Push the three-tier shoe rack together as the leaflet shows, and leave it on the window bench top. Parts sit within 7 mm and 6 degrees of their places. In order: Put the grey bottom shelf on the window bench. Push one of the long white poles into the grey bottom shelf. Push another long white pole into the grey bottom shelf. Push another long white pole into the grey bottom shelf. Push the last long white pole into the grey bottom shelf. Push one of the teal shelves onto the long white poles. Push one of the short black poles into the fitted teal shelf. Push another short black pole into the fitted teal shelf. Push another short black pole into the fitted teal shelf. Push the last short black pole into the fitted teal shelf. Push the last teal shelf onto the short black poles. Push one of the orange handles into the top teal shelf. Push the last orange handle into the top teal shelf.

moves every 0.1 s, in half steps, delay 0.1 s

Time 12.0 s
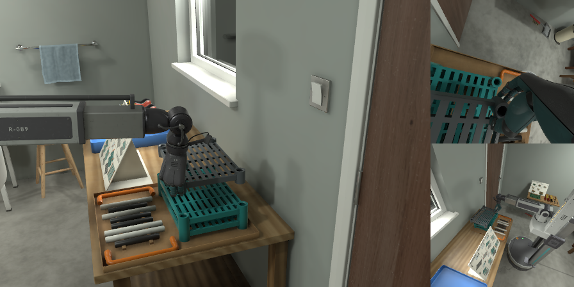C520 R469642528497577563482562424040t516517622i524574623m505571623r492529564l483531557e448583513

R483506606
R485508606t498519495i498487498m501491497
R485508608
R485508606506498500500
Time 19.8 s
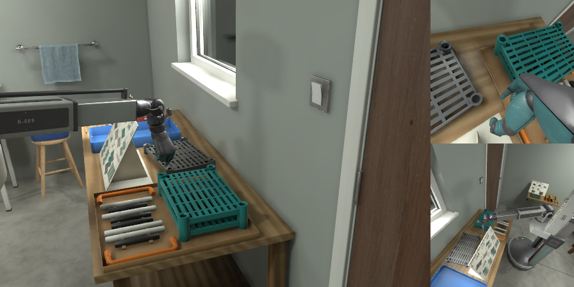C520 R444657616467585542566552446025t515516622i515575623m506536587r492532578l482532570e423596589

R492484472500448482500t500507500i500495500
R492488472500448480500t500507500i500494500
R492492474500448480500t500508500
R492494474500448480500t500504500
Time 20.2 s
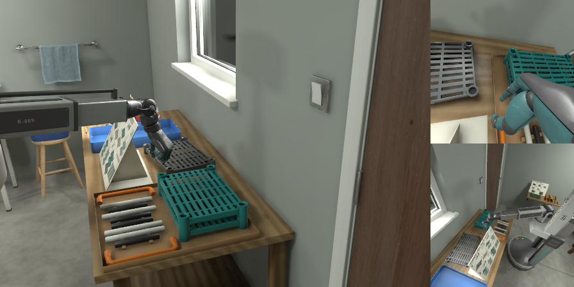C520 R441654610466590528588541477015t515523622i516569623m506536587r492532578l482532570e416594581

R492496472500448480500t500504500
R490498472500448482500t500504499i500495499
R490498472500448482500t500501500i499500500
R490498472500448480500t500501500i500501500
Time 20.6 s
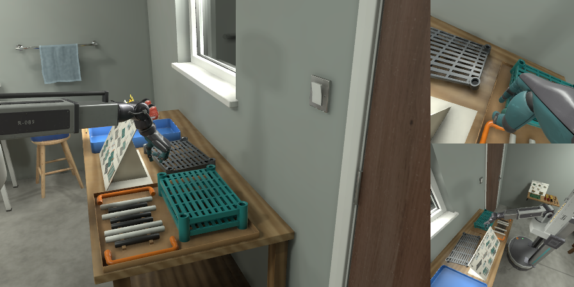C520 R439653603472595513595526518006t515529622i516564622m506536587r492532578l482532570e411595571

R490498472500446480500
R490498472498446480500i500501500
R490498472498448480500
R490500470500448482500
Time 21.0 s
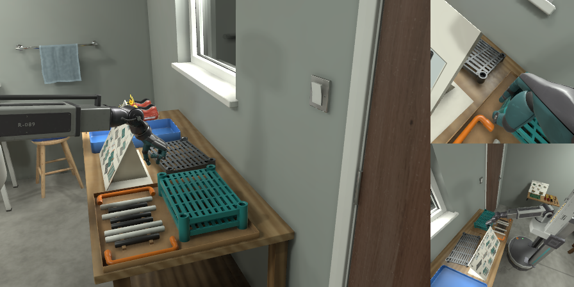C520 R437653597483599503583513554007t515529622i516566623m506536587r492532578l482532570e407595562

R488504470500446482500
R488508470500448482500
R490512470500448480500
R490514470500446480500
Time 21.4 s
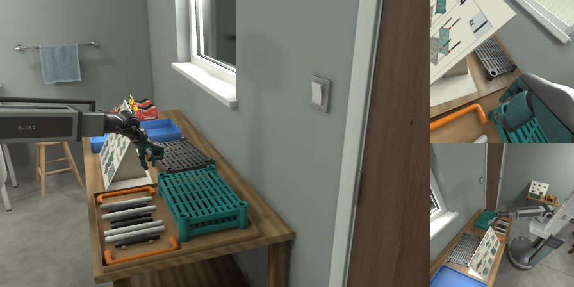C520 R435654592495600499561504579007t515529622i515566623m506536587r492532578l482532570e405597552

R490514470498446480500
R490514470498448482500
R490514468498448482500
R490516468500446480500
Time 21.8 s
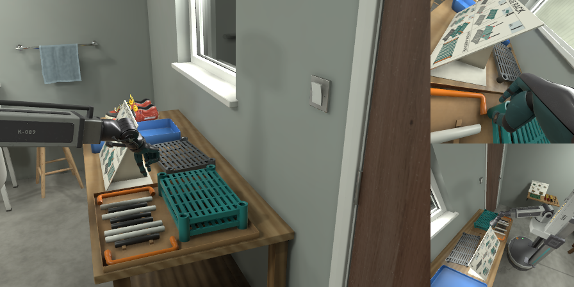C520 R432657585512599500521498598007t515529622i515566623m506536587r492532578l482532570e405600544

R490516468500446480500
R492516468498448482500
R494520472498454484500
R494524478498462488500
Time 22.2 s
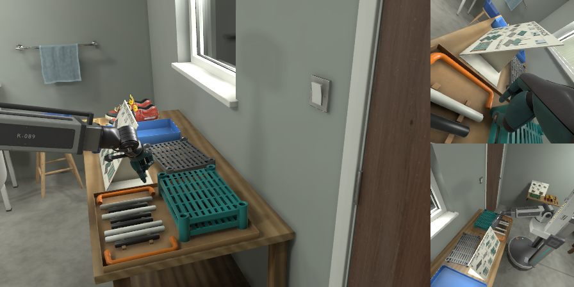C520 R430660579524597505486498599007t515529622i515566623m506536587r492532578l482532570e406604536

R496524486500476492500
R500520492500488496500
hold
R502502498
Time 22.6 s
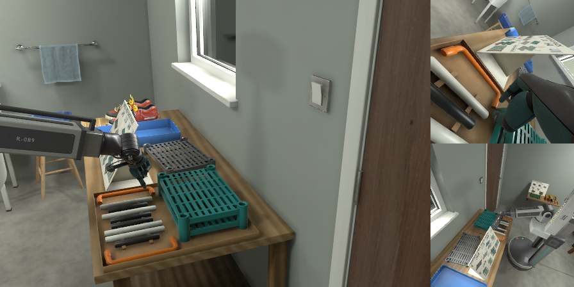C520 R429665576529595511467500594007t515529622i515566623m506536587r492532578l482532570e408608534

R502500498
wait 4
R502500496
B500502500
R504500494
R504500494 B499503500
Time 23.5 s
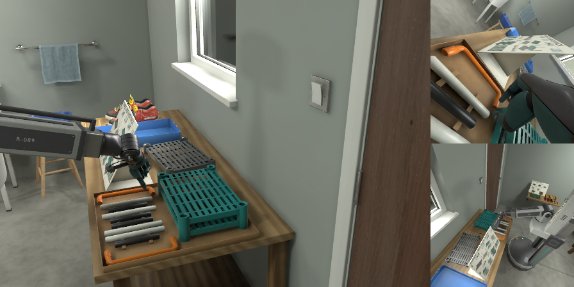C520 R429665576529595510467500594007t515529622i515566623m506536587r492532578l482532570e408608534

R504498492 B499503500
R504498492 B499504500
R506500490 B500505500
R506500488 B500505500
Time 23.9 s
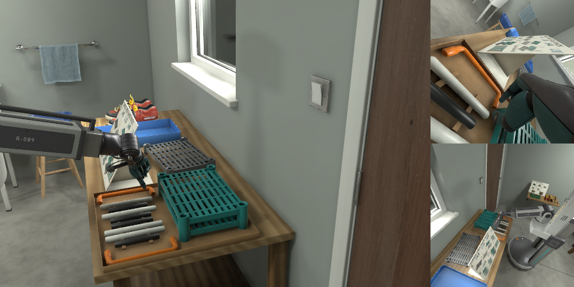C520 R429665576529595510467500594007t515529622i515566623m506536587r492532578l482532570e407608534

R506500488 B499505500
R508500486 B499506500
R506500486 B499507500
R506500486 B499507500
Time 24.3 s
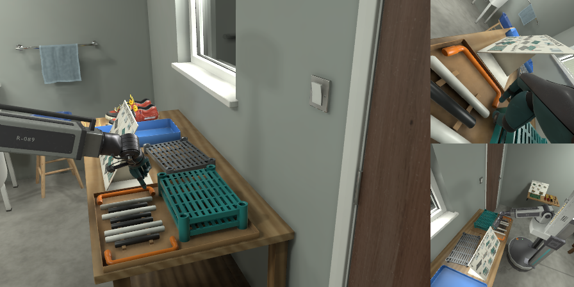C520 R430665576529595510467500594007t515529622i515566623m506536587r492532578l482532570e407608534

R508500484 B498508500
R508500482 B498509500
R508500482 B499509500
R510500482 B499509500
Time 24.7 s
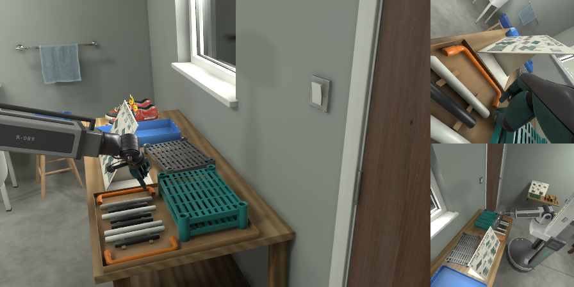C520 R429665576529595510467500594007t515529622i515566623m506536587r492532578l482532570e407608535

R510500480 B498510500
R510500480 B498510500
R508500480 B499510500
R510500478 B498511500
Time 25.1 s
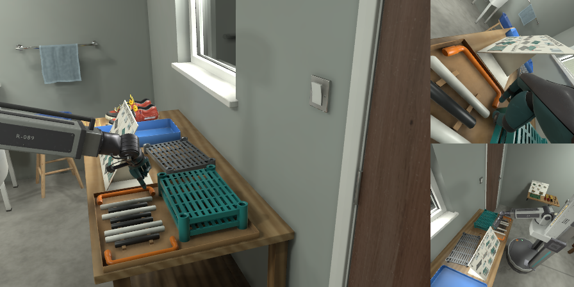C520 R429665576529595510467500594007t515529622i515566623m506536587r492532578l482532570e407608535

R512500476 B498512500
R510498476 B498513500
R512500476 B498513500
R512500474 B498513500
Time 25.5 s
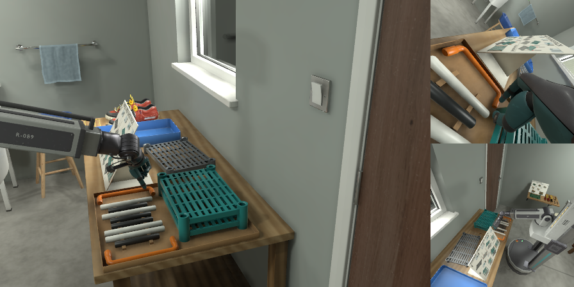C520 R429665576529595510467500594007t515529622i515566623m506536587r492532578l482532570e406608536

R512500474 B498513500
R512500472 B498514500
R512500472 B498514500
R512500472 B497514500
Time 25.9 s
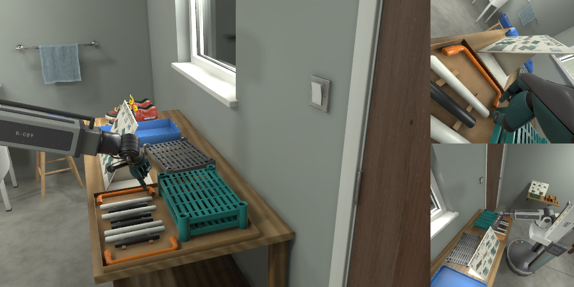C520 R430665576529595511467500594007t515529622i515566623m506536587r492532578l482532570e406608537

R514500470 B497515500
R514500470 B498516500
R514500472 B498516501
R514500470 B497515501
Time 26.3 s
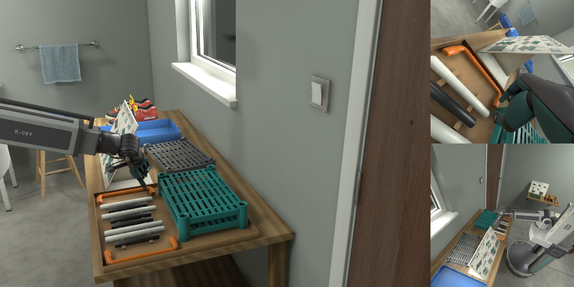C520 R429665576529595511467500594007t515529622i515566623m506536587r492532578l482532570e406608539

R514500468 B497516500
R512500468 B498516500
R514500470 B498516500
R516500468 B497517500
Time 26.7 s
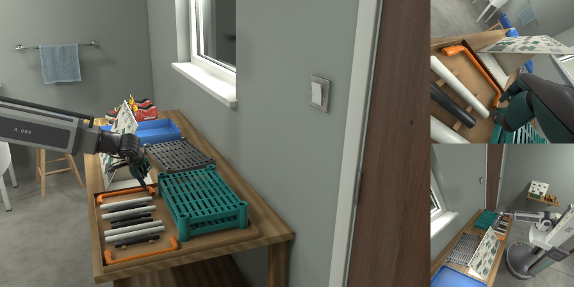C520 R429665576529595511467500594007t515529622i515566623m506536587r492532578l482532570e405608540

R514500466 B497517500
R512500466 B497517500
R514502466 B497517500
R516502466 B497518500
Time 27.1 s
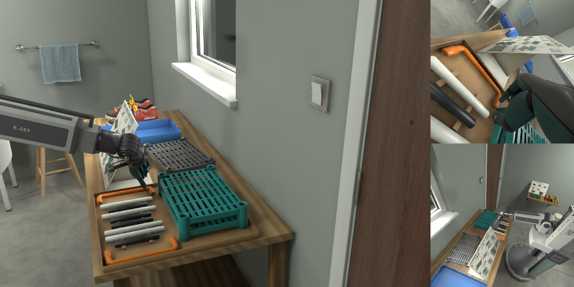C520 R429665576529595511467500594007t515529622i515566623m506536587r492532578l482532570e405608541

R514500468 B497518500
R516500468 B497517500
R514500466 B497517500
R514500464 B498518500
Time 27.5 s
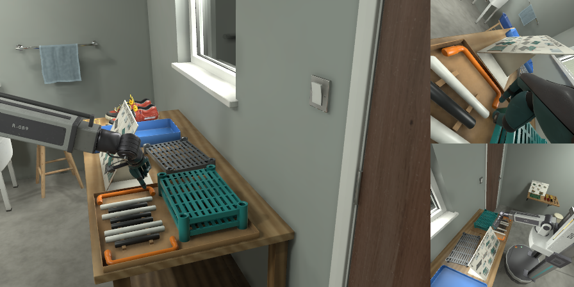C520 R429665576529595511467500594007t515529622i515566623m506536587r492532578l482532570e404608543

R514500468 B498518500
R516502468 B497517500
R514500468 B497517500
R514500464 B497517500
